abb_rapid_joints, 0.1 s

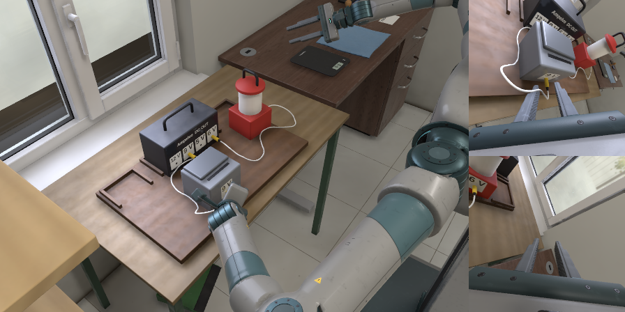R joints 107 73 -120 109 -137 14 0, 725 -387 981, 84 37 -40, 54 -46 70, 39. L joints 81 83 -105 123 -76 22 28, 524 305 848, 45 -65 -61, -6 -70 71, 38. Torso joints 628. Base. Camera 64 918 1741, 42 -59 -69, -82 -57 -2
T_ROB_R: MoveAbsJ [106.9,73.1,-119.9,109.1,-136.5,13.8,-0.1], vmax, fine, tool0;
T_ROB_R: g_MoveTo 38.7;
T_ROB_L: MoveAbsJ [81.4,83.4,-104.9,123.1,-75.7,21.6,28.2], vmax, fine, tool0;
T_ROB_L: g_MoveTo 37.5;
Set_torso [628.1];
Set_base [0.0,0.0,0.0];

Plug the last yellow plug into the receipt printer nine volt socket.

T_ROB_L: MoveAbsJ [83.6,88.6,-101.5,124.9,-69.9,27.6,24.4], vmax, fine, tool0;
T_ROB_L: g_MoveTo 40.5;
Set_base [0.1,0.0,0.0];
